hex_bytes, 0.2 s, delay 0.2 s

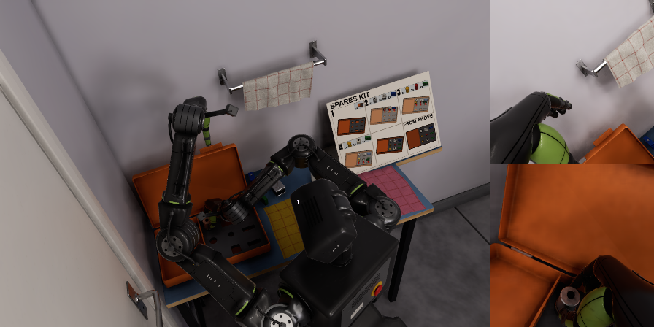R -300 1101 852, -40 92 0, -34 -15 93, 15, tips 15 26 124, 15 67 125, 6 45 63, -10 43 56, -22 41 51. L -218 681 873, -4 94 34, 13 34 -93, 96, tips 15 12 123, 21 -106 124, 4 -106 125, -13 -107 122, -28 -104 102. Base. Camera 1152, -10 69 71, 99 15 0

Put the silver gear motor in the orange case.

8058077F3800800800D4A7E974C8267EA8A7827800800800800800800800800800800800800800800800000800800800800800800800800800800800800800800800800800800
